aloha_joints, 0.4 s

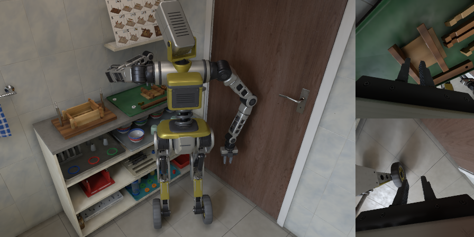R joints 16 45 -112 70 0 -23 106, 81 -330 466, 0 0 -100, 0 -100 0, 30. L joints 65 39 -66 96 72 -99 39, 466 181 904, 0 0 -100, -22 -97 0, 22. Torso joints 412. Base. Camera -1274 153 1743, 83 -8 -55, -10 -99 0
[1.141, 0.674, -1.154, 1.678, 1.252, -1.734, 0.682, 0.20, 0.281, 0.782, -1.959, 1.214, -0.005, -0.395, 1.848, 0.27, 0.412, 0.000, 0.000, 0.000]

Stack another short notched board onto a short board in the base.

[1.143, 0.671, -1.155, 1.675, 1.251, -1.733, 0.683, 0.20, 0.278, 0.784, -1.957, 1.216, -0.008, -0.396, 1.849, 0.27, 0.412, 0.000, 0.000, -0.146]
